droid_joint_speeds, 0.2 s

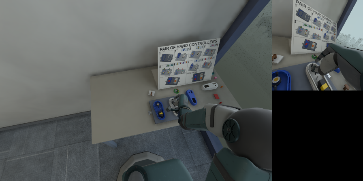R joints -64 40 126 -42 29, 271 506 59, -10 45 -89, 73 64 24, 7, tips 15 31 124, 15 62 126, 6 44 74. Torso joints 579. Base. Head 77 60. Camera -45 238 764, 11 48 -87, 98 -22 0

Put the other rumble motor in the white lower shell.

[0.00, 0.04, -0.02, -0.01, 0.05, 0.92, 0.000, 0.000, 0.000, 0.000, 0.000, 0.000, 0.000, 0.000, 0.000, 0.000, 0.000, 0.000, 0.00, 0.00, 0.00]
